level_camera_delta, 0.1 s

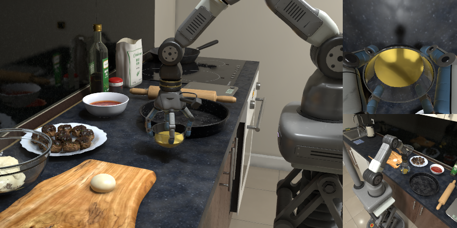R 5 443 1085, 0 100 0, -99 0 -12, 87, tips 0 -51 123, 48 0 123, 0 49 123, -50 0 123. Camera 510, 1 34 94, 100 -2 0

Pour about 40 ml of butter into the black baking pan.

R500488501500501500485t500513500i477501497m500477497r523501498
